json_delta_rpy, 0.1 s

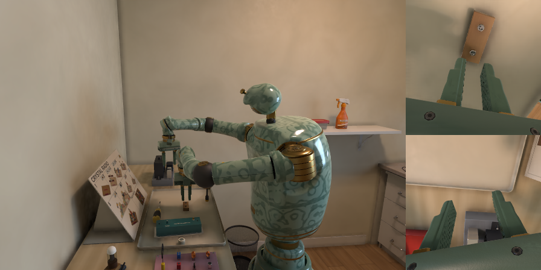R 528 -307 184, 0 1 -100, 95 30 0, 46. L 445 -123 68, 0 1 -100, -100 -5 0, 20. Base. Camera 473 1008 605, -9 -98 -20, -100 9 0

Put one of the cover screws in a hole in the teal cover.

{"right": {"position": {"x": 0.8, "y": -20.8, "z": 5.4}, "rotation": {"roll": 0.1, "pitch": 0.2, "yaw": -4.4}}, "left": {"position": {"x": -0.3, "y": -0.9, "z": 0.1}}}
